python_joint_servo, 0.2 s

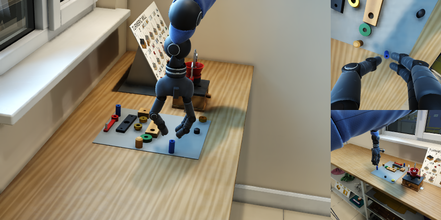R joints 103 6 -116 98 -64 10 -23, 701 120 84, 0 0 -100, -91 -41 0, 21, tips 0 -22 177, 15 21 178, -15 21 178. Torso joints 641. Base. Camera 261 1483 814, 29 -86 -42, -94 -35 6
arm.servo_j([1.805, 0.111, -2.024, 1.718, -1.117, 0.169, -0.401])
arm.gripper.move(0.021)
arm.move_thumb(0.000, -0.022, 0.177)
arm.move_index(0.015, 0.021, 0.178)
arm.move_middle(-0.015, 0.021, 0.178)
torso.move(0.641)
base.move(0.000, 0.000, 0.000)

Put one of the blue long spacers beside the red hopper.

arm.servo_j([1.783, 0.105, -2.037, 1.707, -1.110, 0.145, -0.406])
arm.gripper.move(0.022)
arm.move_thumb(0.000, -0.023, 0.177)
arm.move_middle(-0.015, 0.021, 0.179)
